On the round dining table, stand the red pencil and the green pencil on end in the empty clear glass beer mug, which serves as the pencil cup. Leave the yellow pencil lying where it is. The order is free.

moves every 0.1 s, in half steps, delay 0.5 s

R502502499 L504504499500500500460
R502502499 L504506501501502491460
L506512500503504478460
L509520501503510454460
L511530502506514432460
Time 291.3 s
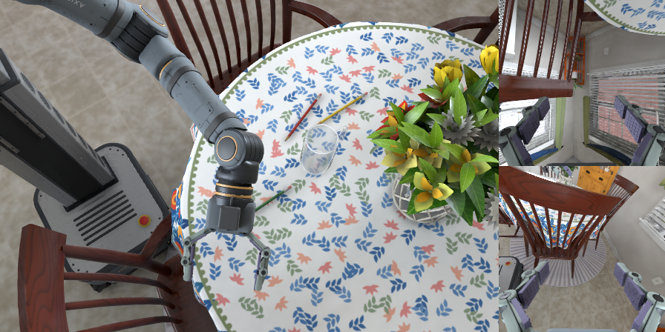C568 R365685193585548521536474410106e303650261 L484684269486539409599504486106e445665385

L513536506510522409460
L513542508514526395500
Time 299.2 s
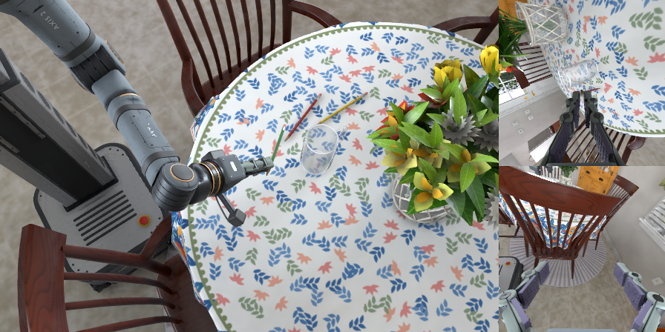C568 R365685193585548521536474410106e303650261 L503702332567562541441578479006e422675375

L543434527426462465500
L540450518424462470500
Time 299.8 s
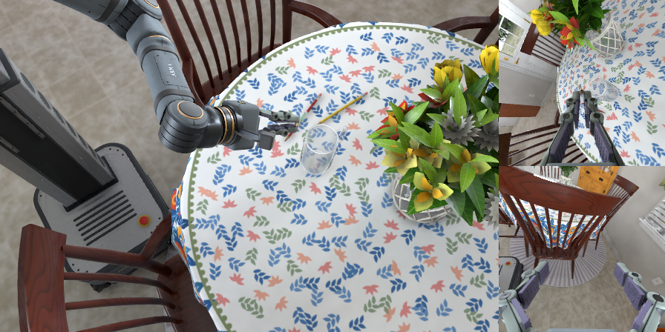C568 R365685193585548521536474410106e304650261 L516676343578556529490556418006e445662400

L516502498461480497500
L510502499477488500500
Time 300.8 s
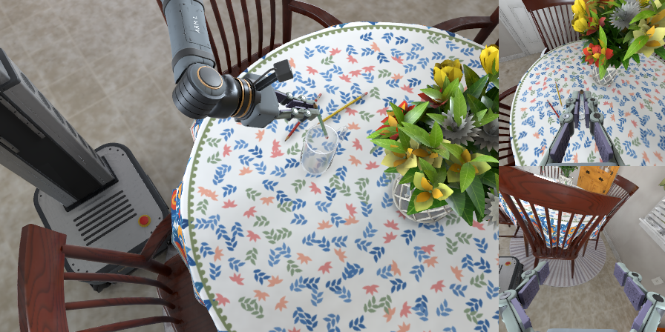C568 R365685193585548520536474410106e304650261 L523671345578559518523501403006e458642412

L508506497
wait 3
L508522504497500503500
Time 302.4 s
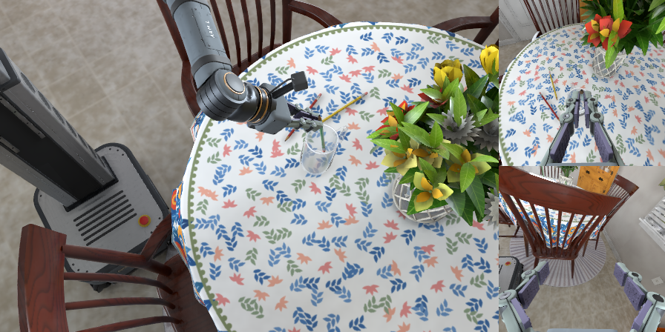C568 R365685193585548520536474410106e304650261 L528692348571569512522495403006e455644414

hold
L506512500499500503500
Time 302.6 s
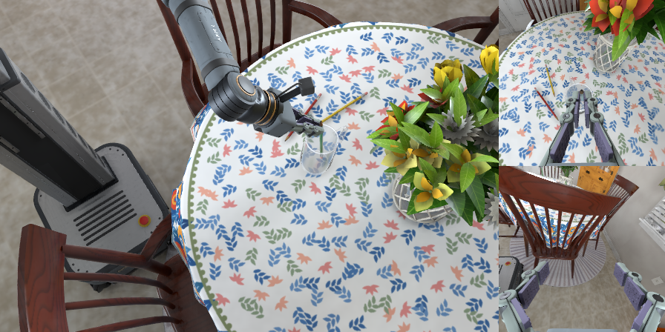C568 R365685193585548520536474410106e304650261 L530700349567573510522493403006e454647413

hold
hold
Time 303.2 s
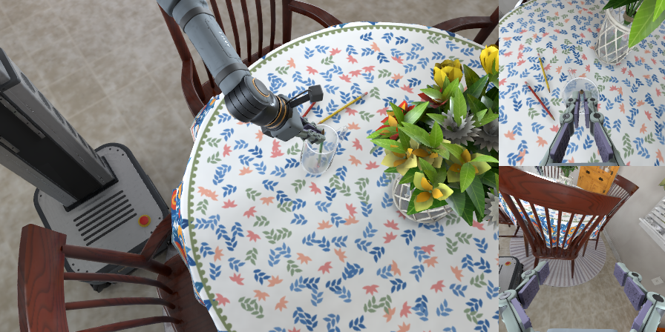C568 R365685193585548520536474410106e304649261 L532709351563577506522490403006e452649412

hold
hold
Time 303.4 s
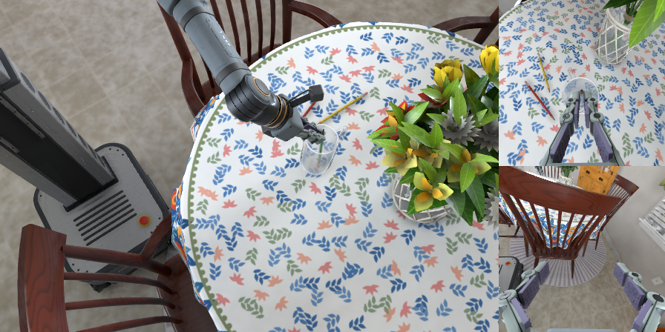C568 R365685193585548520536474410106e304650261 L532709351563577506522489403006e453649412

hold
L503488503
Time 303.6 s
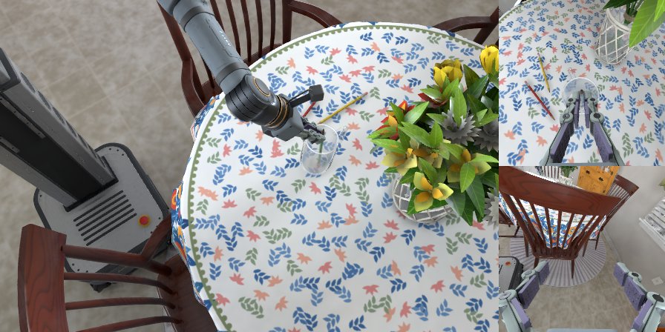C568 R365685193585548520536474410106e304650261 L532709351563577506522489403010e452649412

L504470505502502499500
L502442512512510498500
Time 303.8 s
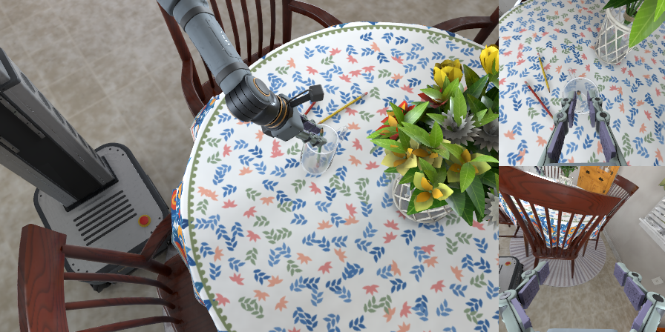C568 R365685193585548520536474410106e304650261 L532709351563577506522489403023e452649412

L495430517527520497500
L486436520552536497500
L478454521571550498500
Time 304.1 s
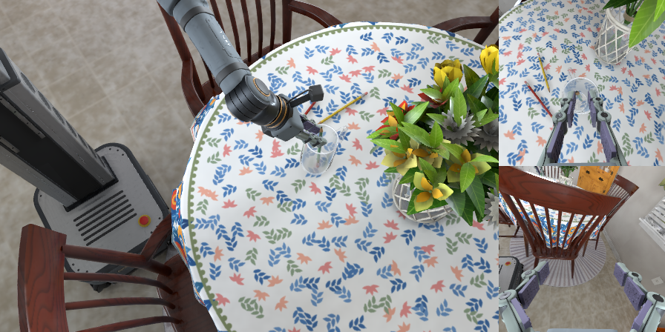C568 R365685193585548520536474410106e304650261 L532709351563577506522489403022e452649412

R504502499 L474476522587556499500
L473492525590558502500
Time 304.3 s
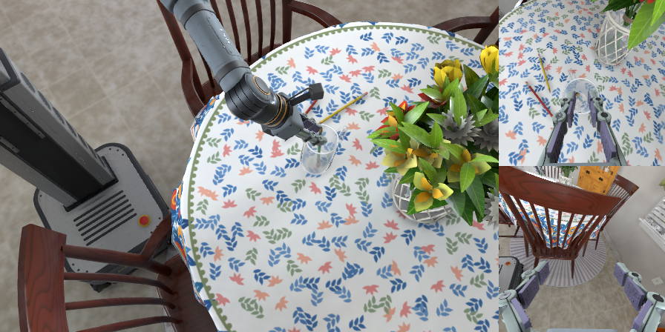C568 R365685193585548520536474410106e304650261 L532706351564577505521490403022e455644415

L471508525592554508500
L467520527590550515500
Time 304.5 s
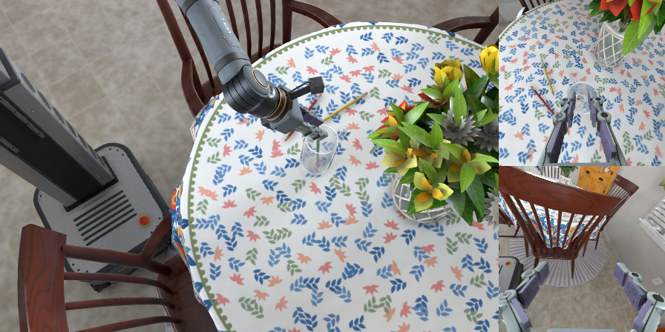C568 R365685193585548521536474410106e304649261 L531699353565576507515497401022e459636418

L461536529588546522500
L459550529587546529500
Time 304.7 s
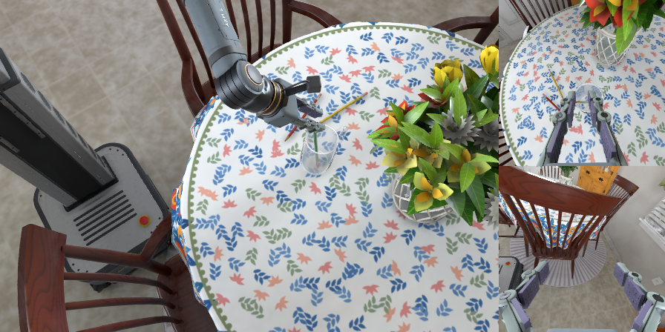C568 R365685193585548520536474410106e304649261 L529696354567574511505511401022e459635418

L461564529583544537500
L467572527580544542500
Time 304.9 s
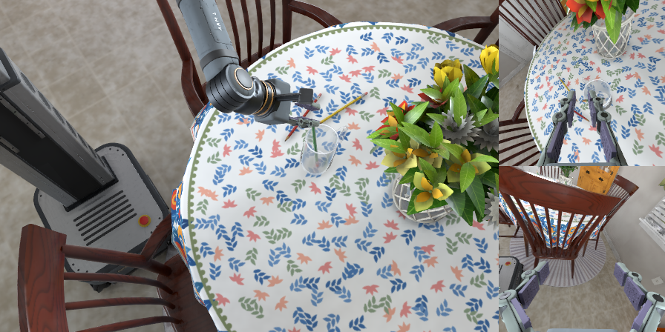C568 R365685193585548520536474410106e304649261 L527695356569570518489535407022e457638418

L473576520578544547500
L478578516577544549500
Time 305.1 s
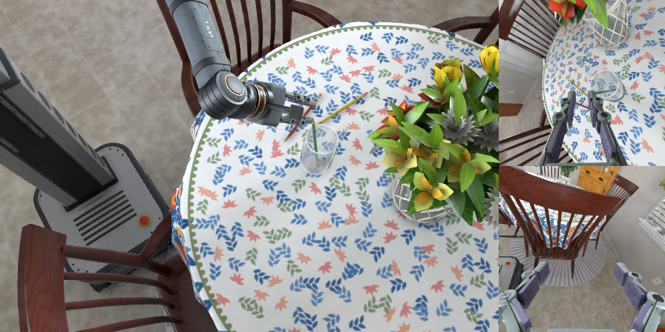C568 R365685193585548520536474410106e304649261 L524696358570567525474557422022e453644416

L485578512576546554500
L488578508575548556500
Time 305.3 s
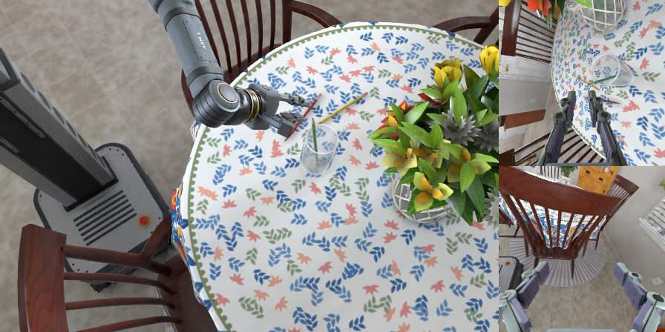C568 R365685193585548520536474410106e304650261 L520700361569564534457574448022e446654413

L493578505574550561500
L496578501573552561500
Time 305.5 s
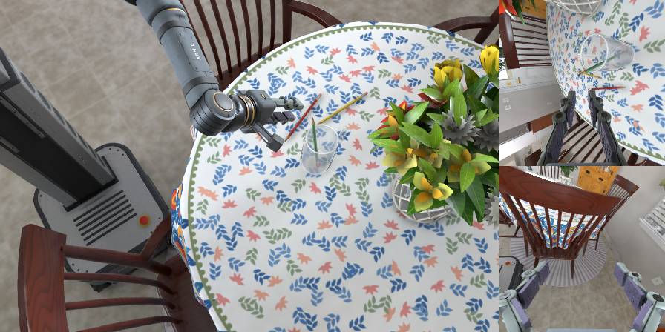C568 R365685193585548520536474410106e304650261 L518704363566564539446577465022e444657411

L503574497567550559500
L507566495559546553500
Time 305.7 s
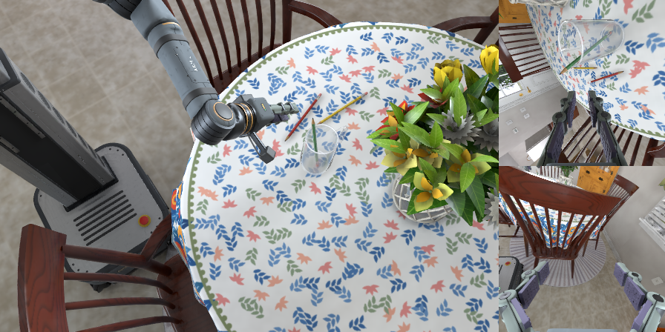C568 R365685193585548520536474410106e304650261 L515712365562563546430572495022e438664404

L509552495545538543500
L509538495533528533500
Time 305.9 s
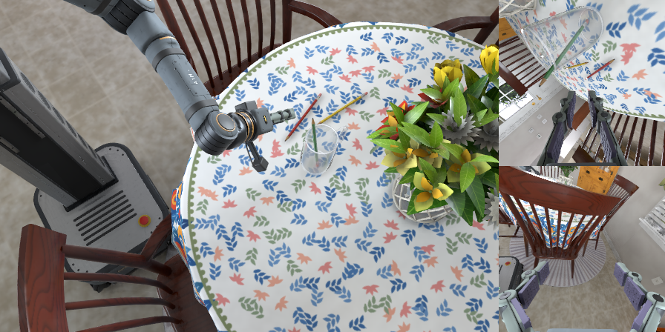C568 R365685193585548520536474410106e304650261 L514718366558562552421558519022e435668399

L507522495517518519500
L506512498
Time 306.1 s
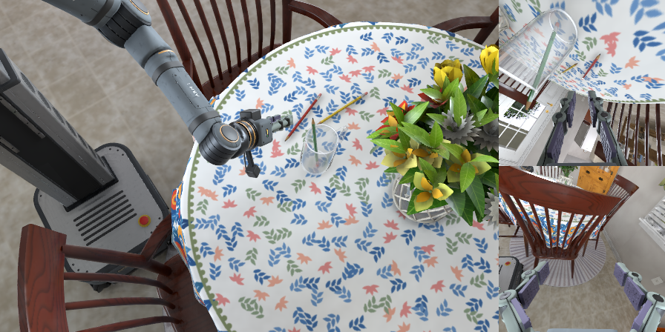C568 R365685193585548520536474410106e304650261 L514723366556562556417543536022e435669396

hold
hold
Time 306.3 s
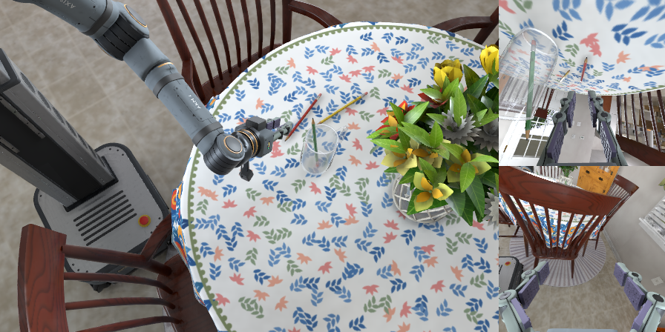C568 R365685193585548520536474410106e304650261 L514728366554560560418521553022e434671390

L504504499500500500500
hold
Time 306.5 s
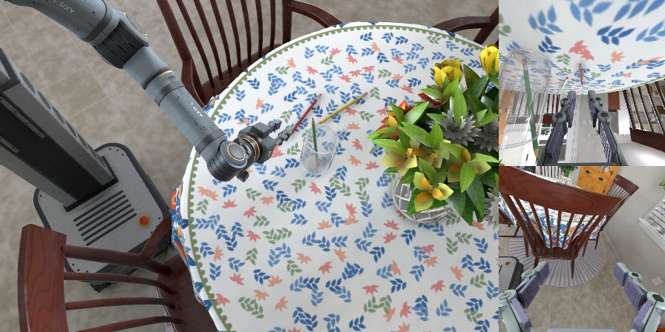C568 R365685193585548520536474410106e304650261 L514731366553559561422506562022e434671386

hold
L510524509500500500510
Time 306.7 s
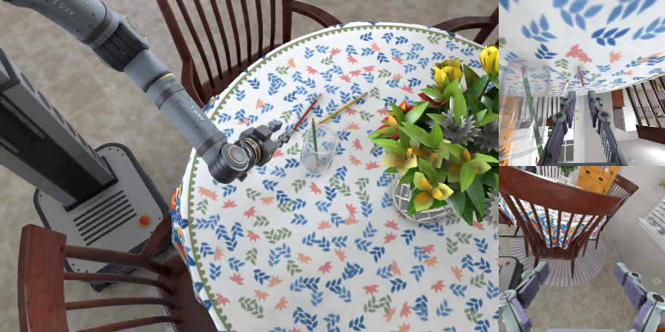C568 R365685193585548520536474410106e304650261 L514732365553559562424501565022e434671385

L515546518
L519562525
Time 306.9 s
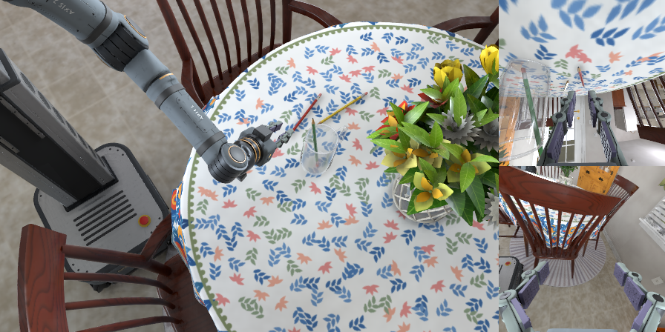C568 R365685193585548520536474410106e304650261 L514733365553559561424501565022e434671385

L519562523501500502500
L517552519
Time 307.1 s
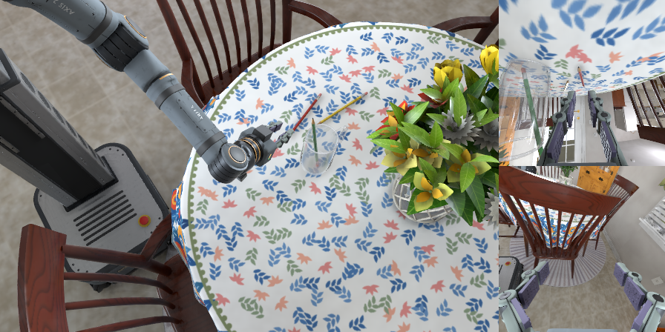C568 R365685193585548520536474410106e304650261 L515733365553559561424500565022e434671385

L514540514
L512530509
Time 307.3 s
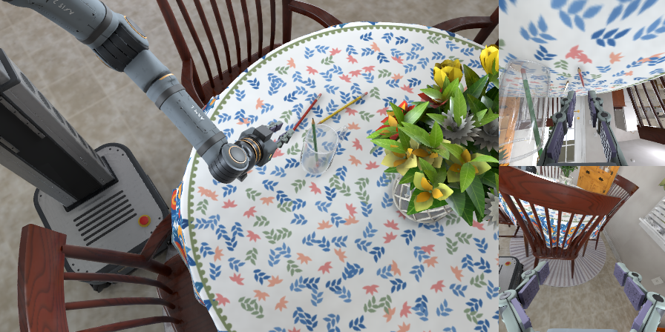C568 R365685193585548520536474410106e304650261 L515735367553559562424501565025e434671384

L508522506500502500500
hold
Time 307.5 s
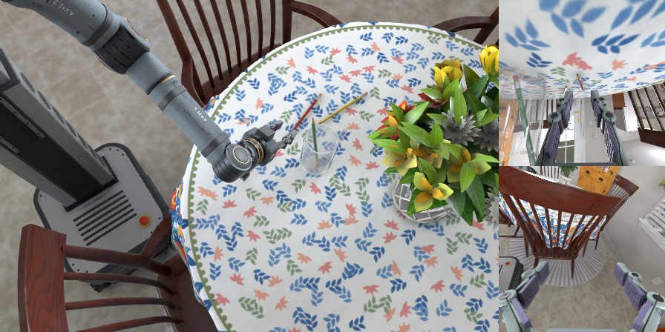C568 R365685193585548520536474410106e304650261 L517740369553558562424500565032e435671382

hold
hold
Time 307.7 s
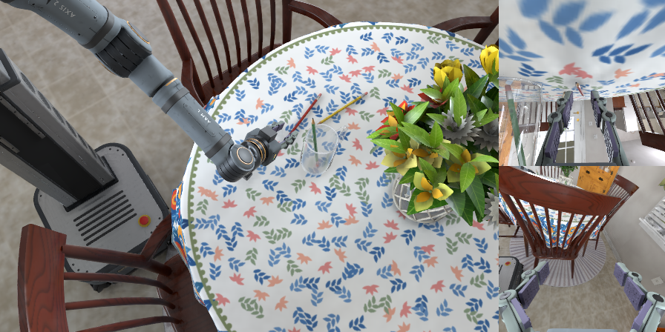C568 R365685193585548520536474410106e304650261 L518743370552558562424500565032e436671381

L504506499500500500490
L504506499500500500490
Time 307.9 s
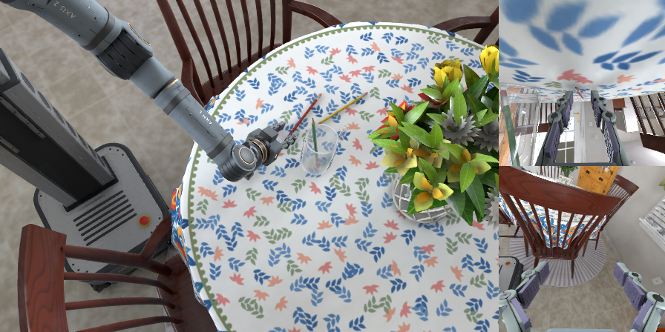C568 R365685193585548520536474410106e304650261 L518745371552559562424500565032e436670379

L504506499500500500490
hold
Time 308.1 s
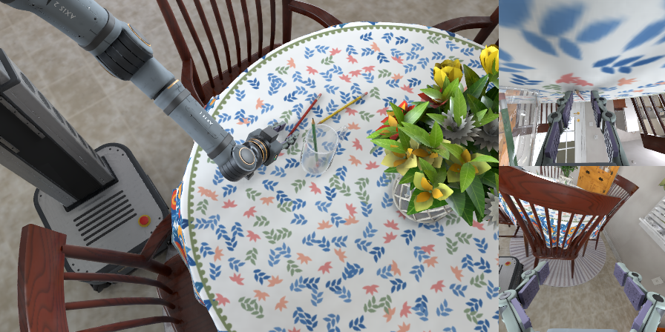C568 R365685193585548520536474410106e304650261 L518745371553558562424500565032e437670379

L504506499500500500472
hold
hold
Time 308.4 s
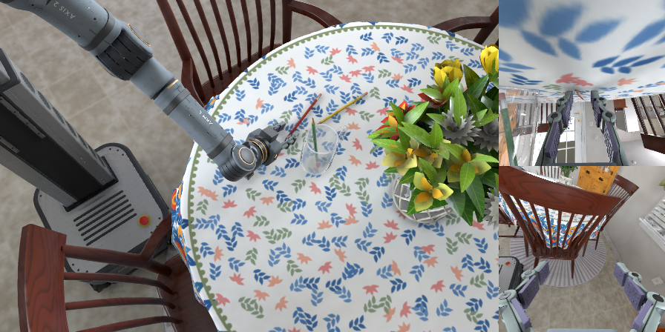C568 R365685193585548520536474410106e304650261 L518745371553558562424500565032e437670379

hold
hold
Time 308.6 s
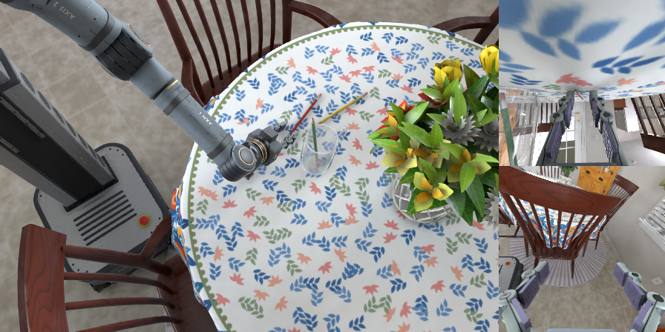C568 R365685193585548520536474410106e304650261 L518745371553558562424500565022e437670379

hold
hold
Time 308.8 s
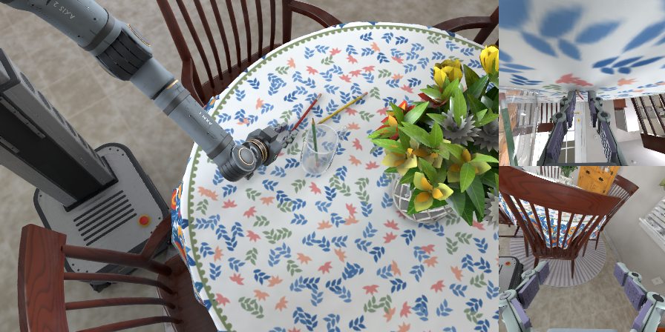C568 R365685193585548520536474410106e304650261 L518745371553558562424500565021e437670379

hold
hold
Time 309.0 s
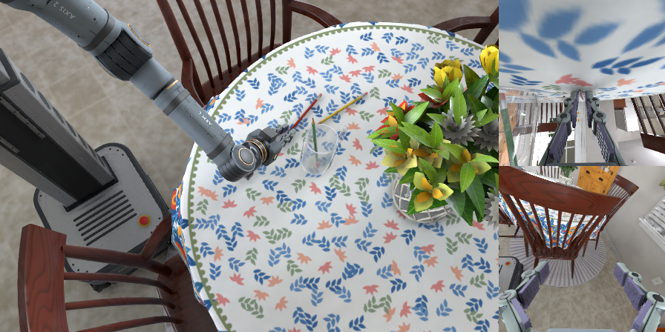C568 R365685193585548520536474410106e304650261 L518746371553558562424500565007e436670379

hold
L506506500
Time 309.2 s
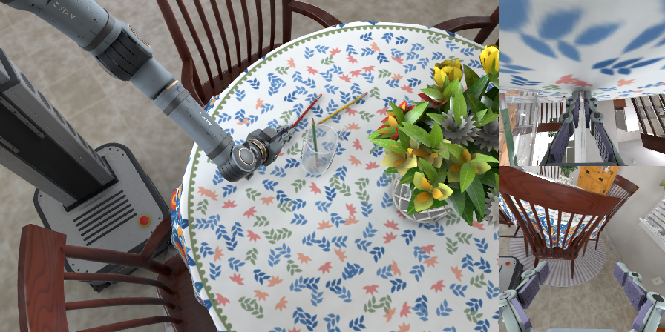C568 R365685193585548520536474410106e304650261 L518746371553558562424500565006e436670379

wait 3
L506494498
L506478498497496499500
L506450498490488489500
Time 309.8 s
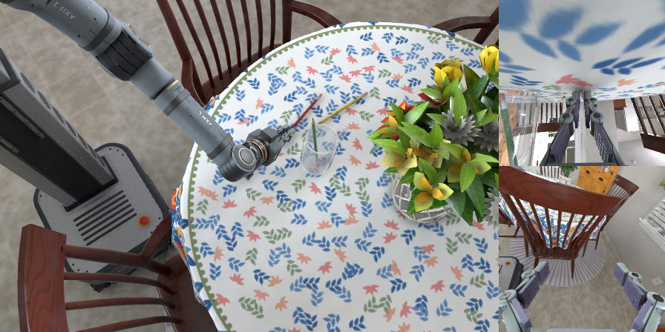C568 R365685193585548520536474410106e304650261 L518746371553558562424500565006e437670379

L506428498481478477500
L505412496467462461500
L502408495455448446500
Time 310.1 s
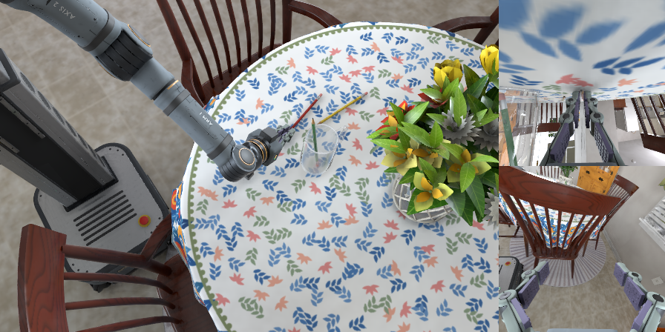C568 R365685193585548520536474410106e304650261 L519746371553558562424500565006e437670379

L501410491446440436500
L500414489443436433500
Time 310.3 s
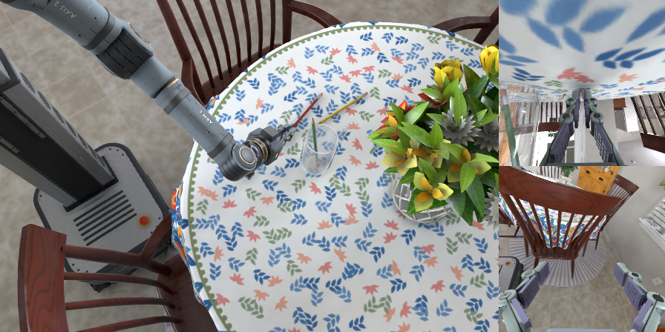C568 R365685193585548520536474410106e304650261 L519743371553558562424501565006e437670380

L504412486440438432500
L505408483440440432500
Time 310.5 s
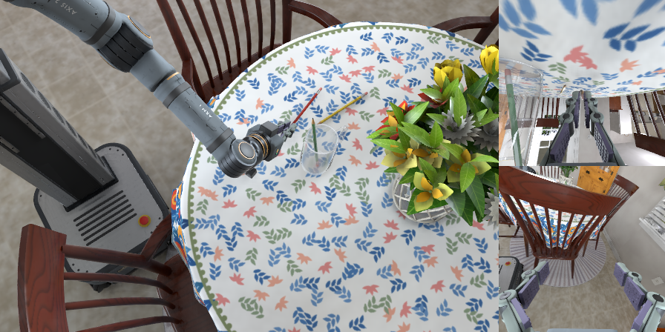C568 R365685193585548521536474410106e304650261 L519737371553558561420510559006e436670384

L507406478437444431500
L510402475437446431500
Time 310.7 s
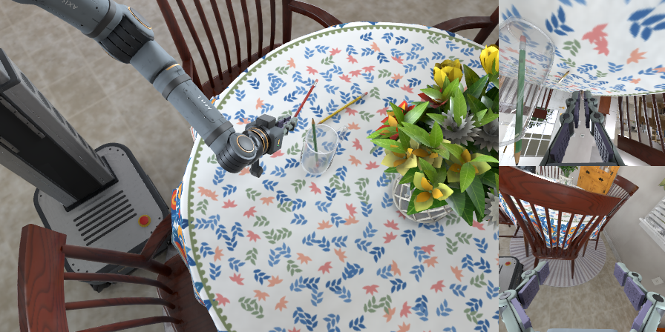C568 R365685193585548521536474410106e304650261 L519727370553558561415536540006e437669390

L516400473436448433500
L521400469434450434500
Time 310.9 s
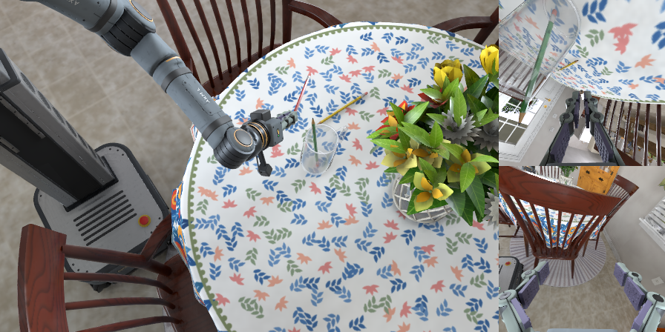C568 R365685193585548521536474410106e304650261 L519720369554558561419557517006e438668394

L522402467431454435500
L523404464429456436500
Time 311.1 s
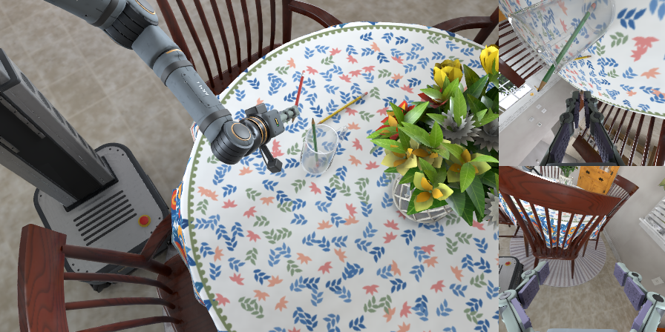C568 R365685193585548521536474410106e304650261 L519712367556558559431572494006e440666397

L521408463427458437500
L520412461426458439500
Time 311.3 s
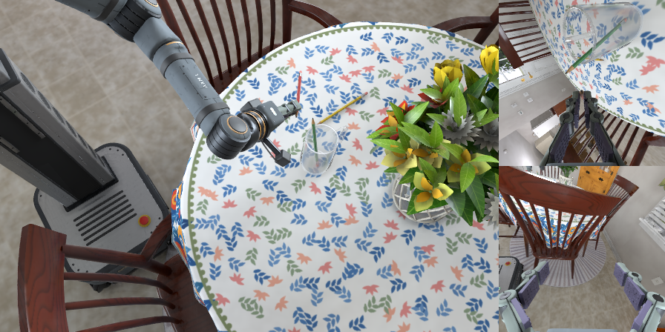C568 R365685193585548521536474410106e304650261 L519704365558558557448581471006e442664399

L516418461422460441500
L513426459419462446500
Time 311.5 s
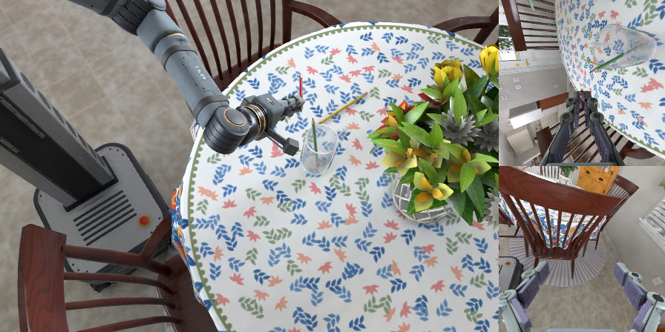C568 R365685193585548521536474410106e304650261 L521697363561558555464581455006e443663400

L506442458420464454500
L501458460427466466500
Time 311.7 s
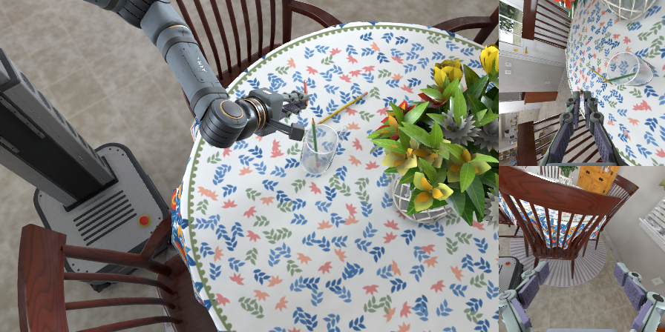C568 R365685193585548521536474410106e304650261 L522687360566557550490572431006e448659402

L499476466440470479500
L498488475456478488500
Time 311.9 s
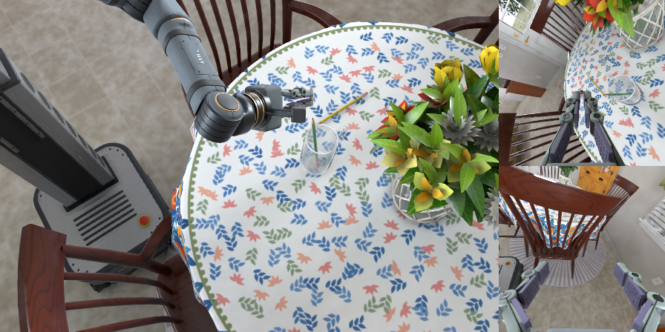C568 R365685193585548520536474410106e304650261 L524680356570555545510555417006e450656403

L499498485473486495500
hold
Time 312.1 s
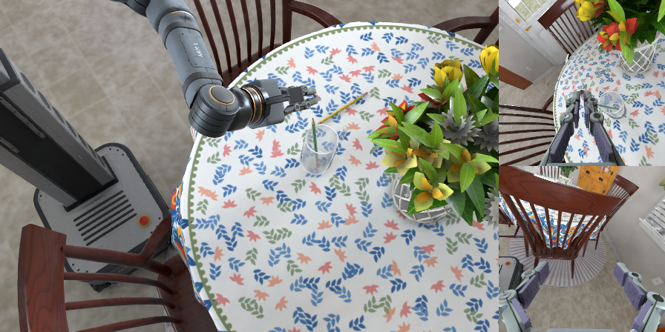C568 R365685193585548520536474410106e304650261 L524675354573554541522538410006e451655404

hold
hold
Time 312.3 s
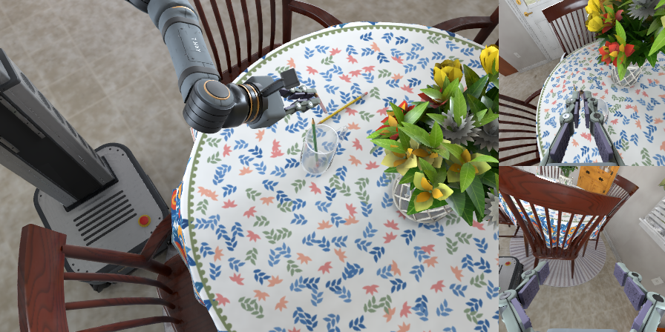C568 R365685193585548520536474410106e304650261 L524672351574556537534516407006e453653404

hold
L513522500500500506500
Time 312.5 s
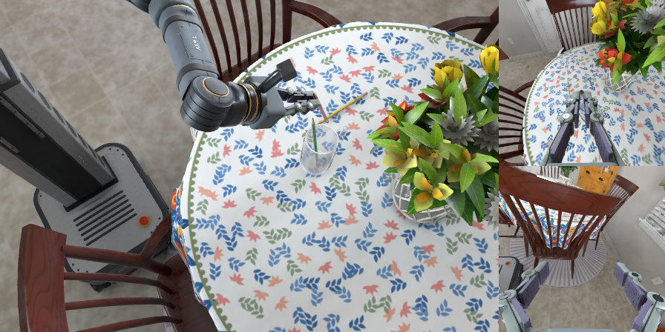C568 R365685193585548520536474410106e304650261 L523671349574558535540504408006e454653403

L519544500500500513500
L530574502499500522500
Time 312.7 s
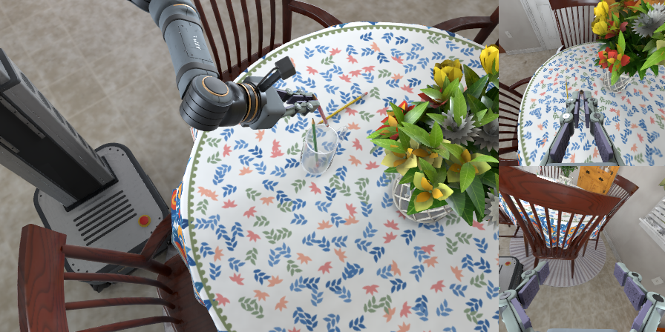C568 R365685193585548520536474410106e304650261 L523670348574559534542500409006e454652403

L539594501497500527500
L543610502496500531500
L546616503496498531500
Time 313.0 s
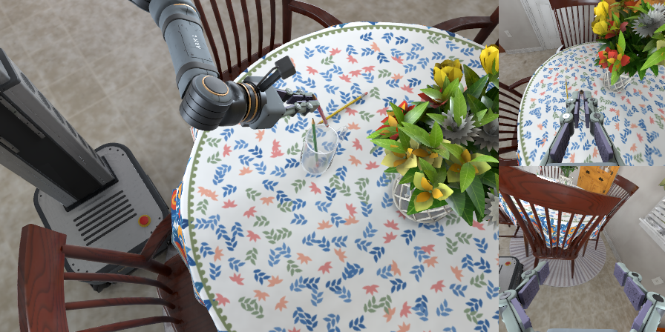C568 R365685193585548520536474410106e304650261 L523670348574559534542500409006e454652404

L543614502495500529500
L540606501497500527500
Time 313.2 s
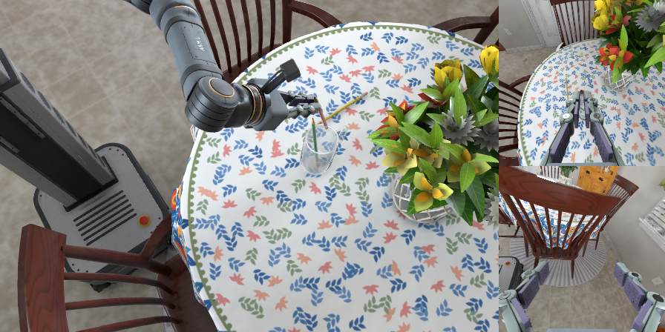C568 R365685193585548520536474410106e304650261 L524674348571561534542502409006e454653403

L534592501495500523500
L528576501497500520500
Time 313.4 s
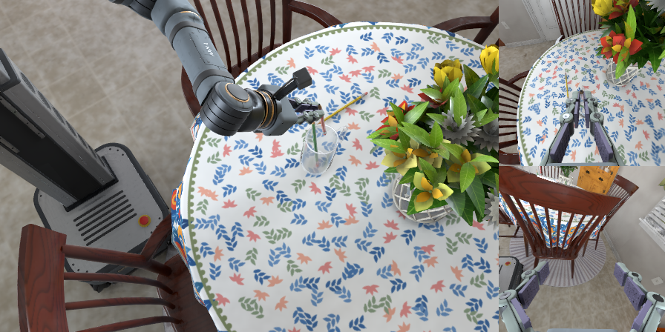C568 R365685193585548520536474410106e304650261 L528684349564569534542505409006e454655399

L522556501496500514500
L517540500499500509500
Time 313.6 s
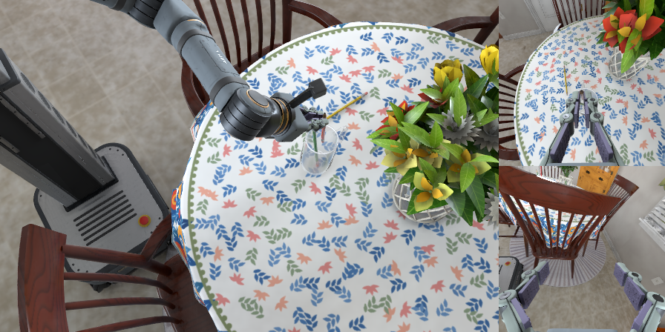C568 R365685193585548520536474410106e304650261 L532693349558574534542508410006e453657395

L511524500499500504500
L508514499
